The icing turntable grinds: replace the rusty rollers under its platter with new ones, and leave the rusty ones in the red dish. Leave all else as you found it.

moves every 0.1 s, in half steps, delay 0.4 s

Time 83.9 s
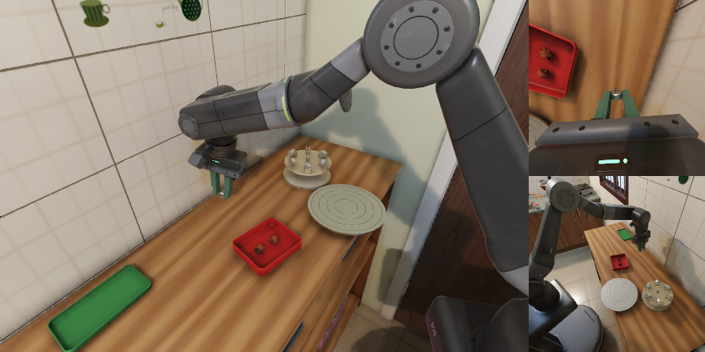C534 R473610389490599505407489535021e543512333

R577486577501492496500
R577486577501492496500
R577488575499492496500
R577490575499492496500
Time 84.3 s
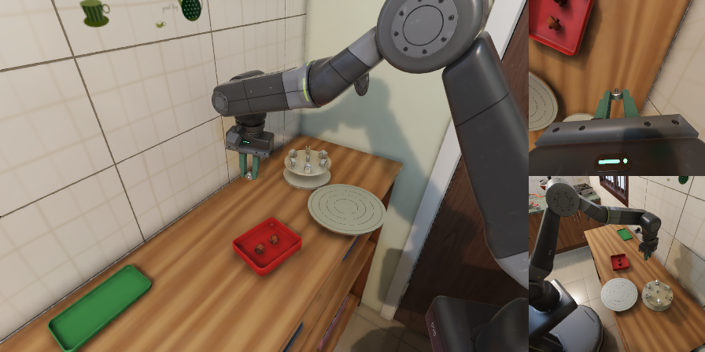C534 R489608405493600503405492529021e550511341

R577488577498492498500
R577490575500492498500
R577494575501492496500
R572502572499492496500
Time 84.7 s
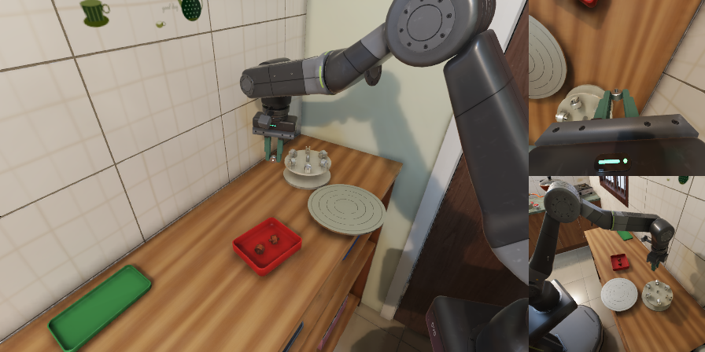C534 R506605422496600502403495523021e556512350

R565510564499492496500
R546520541501494496500
R524524520500496498500
R509518506
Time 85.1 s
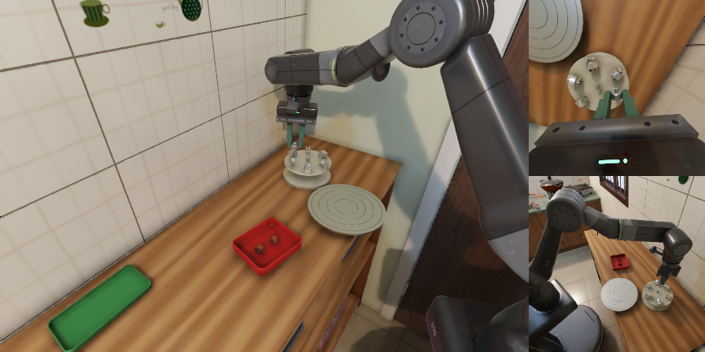C534 R522604439497600501401497517021e562515359

hold
R501500496
hold
hold
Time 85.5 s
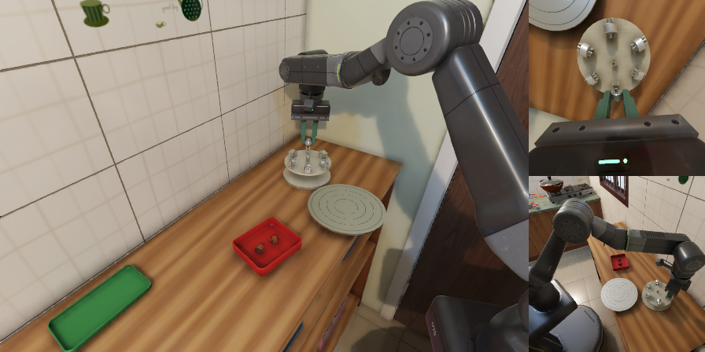C534 R532608449500600500401500512021e564520367

hold
hold
hold
R501498496
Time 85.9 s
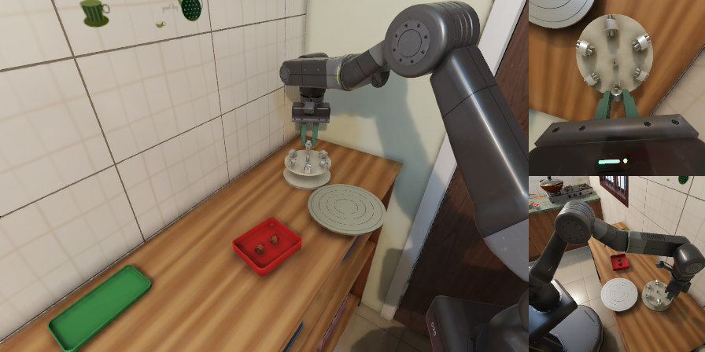C534 R532609449500600500401500512021e564521367

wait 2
R501496496
hold
R500498498
R500502498
R500506498
R500508498
R500510498
R502510498
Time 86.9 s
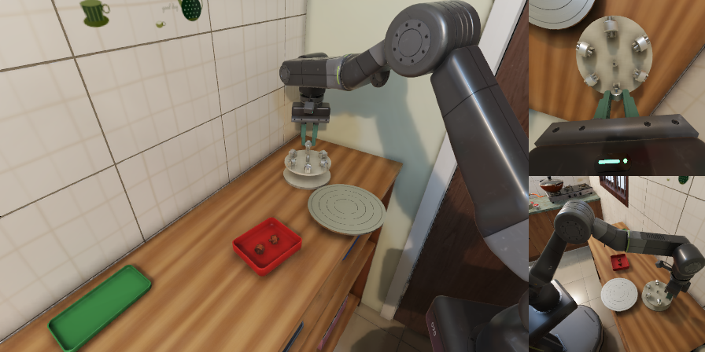C534 R532609449500600500401500512021e564520367

R503510497
R503508497
R500508498500500500510
R500506498
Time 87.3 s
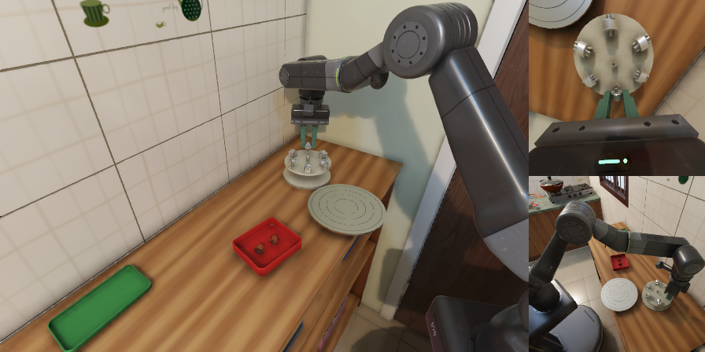C534 R532611449500600500401500512021e564521367

hold
hold
hold
hold
